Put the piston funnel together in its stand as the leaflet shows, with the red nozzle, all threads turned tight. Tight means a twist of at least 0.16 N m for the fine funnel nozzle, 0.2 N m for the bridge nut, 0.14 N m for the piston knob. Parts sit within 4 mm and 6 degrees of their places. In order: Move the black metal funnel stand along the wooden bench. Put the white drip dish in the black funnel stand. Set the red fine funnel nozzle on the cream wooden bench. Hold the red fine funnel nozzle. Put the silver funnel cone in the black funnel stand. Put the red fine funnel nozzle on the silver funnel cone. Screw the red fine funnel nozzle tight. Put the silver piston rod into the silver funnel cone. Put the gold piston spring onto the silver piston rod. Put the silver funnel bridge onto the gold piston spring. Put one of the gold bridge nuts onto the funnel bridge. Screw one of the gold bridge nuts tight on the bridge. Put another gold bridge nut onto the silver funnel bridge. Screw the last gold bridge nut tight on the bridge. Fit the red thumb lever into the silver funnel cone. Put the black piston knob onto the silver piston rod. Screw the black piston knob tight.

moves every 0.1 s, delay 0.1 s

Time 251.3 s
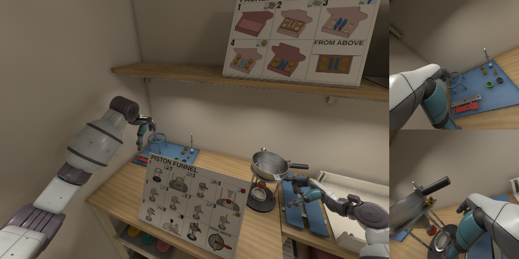C532 R605652359416547527531500595085t522486652i522629653m508555595e612653213 L437618417493600501486500401119t522530642i530354643m505354644e386618303

R500497495t499507502i499493502
R498492486500500499500t500510501i500490501
R495485473500500497500t500511501i500491500
R493477462499501496500t500510499i500491499
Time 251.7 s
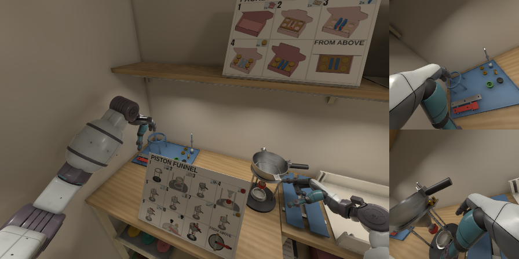C532 R604650355416548527531500595071t521495654i522619655m508554593e612653211 L437618417493600501486500401119t522530642i530354643m505354644e386618303

R492469457498501496500t500510499i500491499
R492460462498500496500t500510500i500491500e512489470
R492453471498498494500t500510500i500490500e519485484
R493447483497497493500t500511500i500489500e529480500
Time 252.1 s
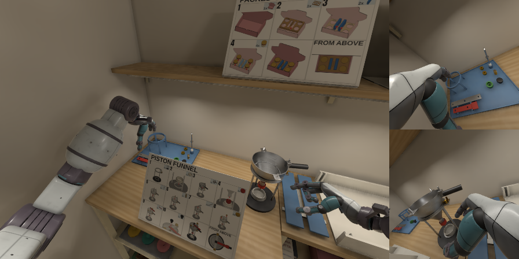C532 R602636340420554527532500595053t521507653i522607655m508554593e615650197 L437618417493600501486500401119t522530642i530354643m505354644e386618304

R494443493496496492500t500511500i500489500e539474515
R494442503495496492500t500511500i500489500e544469528
R490443510495495491500t500510500i500489500e545464539
R483450519496496491500t500509500i501489500
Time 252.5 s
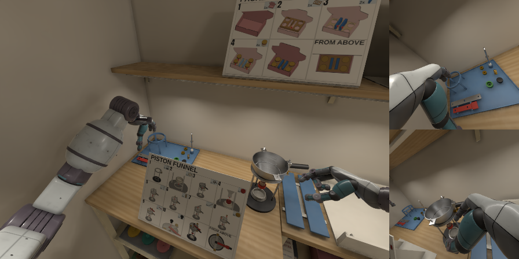C532 R599614337426564520528502596033t521520653i522593655m508554593e629640200 L437618417493600501486500401119t522530642i530354643m505354644e386618303

R475463528497498492500t500509500i501489500
R468479536498500494500t500509500i501490500
R464491541499501495500t500510500i500495500
R462502543500502496500t500499500i500499500
